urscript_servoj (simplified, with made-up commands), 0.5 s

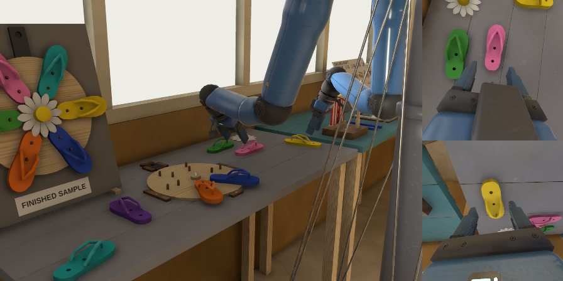R joints 37 -13 118 14 -91 -45, 373 -368 71, 34 6 -94, -18 98 0, 69. L joints -17 16 79 38 -81 -72, 518 -62 74, 3 -65 -76, -100 -4 0, 69. Torso joints 733. Base. Camera -380 1078 461, 64 -72 -27, -75 -67 -1
right: servoj([0.6491, -0.2206, 2.0520, 0.2513, -1.5867, -0.7915])
right: rq_move(68)
left: servoj([-0.2997, 0.2710, 1.3753, 0.6650, -1.4116, -1.2570])
left: rq_move(69)
set_torso([0.733])
set_base([0.000, 0.000, 0.0000])

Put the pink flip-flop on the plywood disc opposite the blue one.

right: servoj([0.6519, -0.2189, 2.0661, 0.2520, -1.6028, -0.7902])
left: servoj([-0.3006, 0.2707, 1.3894, 0.6632, -1.4218, -1.2475])
set_torso([0.724])
set_base([0.000, 0.000, -0.0001])
